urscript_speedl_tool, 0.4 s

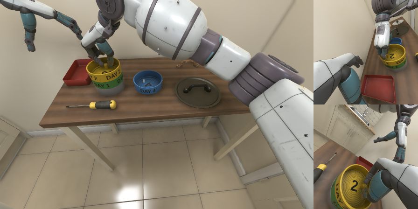R -220 292 484, 3 98 19, -98 -1 20, 8, tips 22 39 153, 24 79 155, 9 56 79. L -403 226 522, 0 100 0, -78 0 -62, 119, tips 21 30 142, 30 -146 143, 6 -146 144. Base. Camera 397, 0 76 65, 100 0 0

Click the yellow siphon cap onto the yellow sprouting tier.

speedl(in_tool([-0.008, 0.003, -0.042, 0.00, 0.11, 0.00]), a=5) # right
rq_move(254) # right
set_thumb([0.000, 0.010, 0.000]) # right
set_index([0.000, -0.018, 0.000]) # right
set_middle([-0.002, -0.003, 0.030]) # right
speedl(in_tool([0.000, 0.000, 0.000, 0.00, 0.00, 0.00]), a=5) # left
rq_move(0) # left
set_thumb([0.000, 0.000, 0.000]) # left
set_index([0.000, 0.000, 0.000]) # left
set_middle([0.000, 0.000, 0.000]) # left
set_base([0.000, 0.000, 0.000])
